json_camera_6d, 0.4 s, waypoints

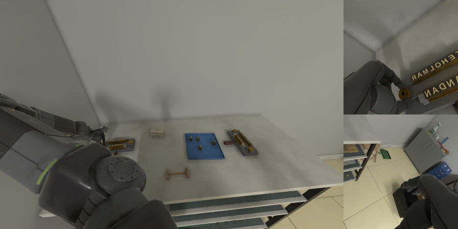R 487 338 -54, 2 84 55, 82 -33 47, 96, tips 15 -12 123, 21 106 124, 4 106 125, -13 107 122, -28 104 102. L -425 180 707, 1 84 54, 22 53 -82, 9, tips 16 -30 124, 16 -63 126, 6 -45 63, -10 -43 56, -22 -42 51. Base. Head 56 32. Camera 576, -2 -84 -54
{"right": {"position": [0.487, 0.338, -0.054], "rotation": [-0.568, -0.437, 0.697, 0.822, -0.328, 0.465], "gripper": 0.096, "thumb": [0.015, -0.012, 0.123], "index": [0.021, 0.106, 0.124], "middle": [0.004, 0.106, 0.125], "ring": [-0.013, 0.107, 0.122], "little": [-0.028, 0.104, 0.102]}, "left": {"position": [-0.425, 0.180, 0.707], "rotation": [0.974, -0.134, 0.181, 0.225, 0.528, -0.819], "gripper": 0.009, "thumb": [0.016, -0.030, 0.124], "index": [0.016, -0.063, 0.126], "middle": [0.006, -0.045, 0.063], "ring": [-0.010, -0.043, 0.056], "little": [-0.022, -0.042, 0.051]}, "base": [0.000, 0.000, 0.000], "head": [0.969, 0.561]}

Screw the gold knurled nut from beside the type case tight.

{"right": {"position": [0.487, 0.338, -0.054], "rotation": [-0.569, -0.438, 0.697, 0.822, -0.328, 0.465], "gripper": 0.096, "thumb": [0.015, -0.012, 0.123], "index": [0.021, 0.106, 0.124], "middle": [0.004, 0.106, 0.125], "ring": [-0.013, 0.107, 0.122], "little": [-0.028, 0.104, 0.102]}, "left": {"position": [-0.425, 0.180, 0.707], "rotation": [0.993, 0.049, -0.104, -0.114, 0.544, -0.832], "gripper": 0.000, "thumb": [0.015, -0.040, 0.121], "index": [0.017, -0.049, 0.122], "middle": [0.006, -0.045, 0.063], "ring": [-0.010, -0.042, 0.056], "little": [-0.022, -0.042, 0.051]}, "base": [0.000, 0.000, 0.000], "head": [0.969, 0.561]}
